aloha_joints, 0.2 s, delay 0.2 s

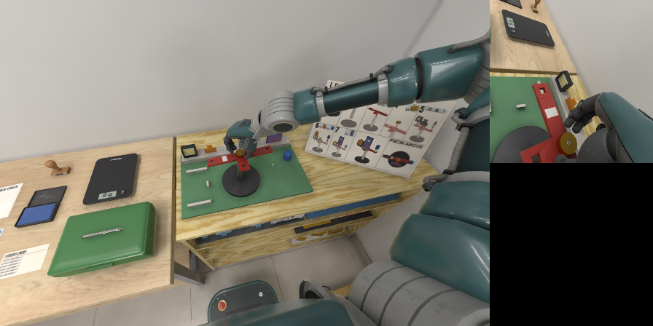R joints 121 48 -136 120 72 -27 37, 497 -88 188, 2 2 -100, 73 68 3, 37, tips 15 21 124, 23 73 125, 6 73 125, -10 40 66, -22 39 59. Torso joints 801. Base. Head -13 53. Camera 126 -21 634, 58 -13 -80, -22 -97 0
[2.113, 0.841, -2.379, 2.089, 1.261, -0.464, 0.654, 0.39, 0.015, 0.021, 0.124, 0.023, 0.073, 0.125, 0.006, 0.073, 0.125, -0.010, 0.040, 0.066, -0.022, 0.039, 0.059, 0.801, 0.000, 0.000, 0.000, -0.226, 0.926]

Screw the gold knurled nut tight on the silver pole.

[1.944, 0.913, -2.169, 1.945, 1.893, -0.556, -0.334, 0.39, 0.015, 0.021, 0.124, 0.023, 0.073, 0.125, 0.006, 0.073, 0.125, -0.010, 0.040, 0.065, -0.022, 0.039, 0.059, 0.801, 0.000, 0.000, 0.000, -0.225, 0.926]
